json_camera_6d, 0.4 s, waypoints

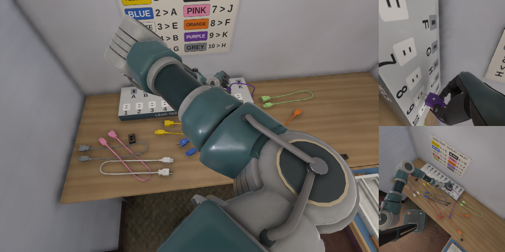R 179 -168 811, 79 25 56, -17 -79 59, 4, tips 17 34 124, 15 61 126, 6 45 63, -10 43 56, -22 41 51. Base. Head -45 57. Camera 694, 0 -54 -84
{"arm": {"position": [0.179, -0.168, 0.811], "rotation": [-0.585, 0.558, 0.589, -0.165, -0.793, 0.587], "gripper": 0.004, "thumb": [0.017, 0.034, 0.124], "index": [0.015, 0.061, 0.126], "middle": [0.006, 0.045, 0.063], "ring": [-0.010, 0.043, 0.056], "little": [-0.022, 0.041, 0.051]}, "base": [0.000, 0.000, 0.000], "head": [-0.783, 1.001]}

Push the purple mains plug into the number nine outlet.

{"arm": {"position": [0.179, -0.166, 0.813], "rotation": [-0.586, 0.538, 0.606, -0.156, -0.808, 0.567], "gripper": 0.000, "thumb": [0.016, 0.046, 0.120], "index": [0.018, 0.047, 0.121], "middle": [0.006, 0.044, 0.063], "ring": [-0.010, 0.043, 0.056], "little": [-0.021, 0.041, 0.051]}, "base": [-0.001, -0.001, 0.000], "head": [-0.782, 1.001]}
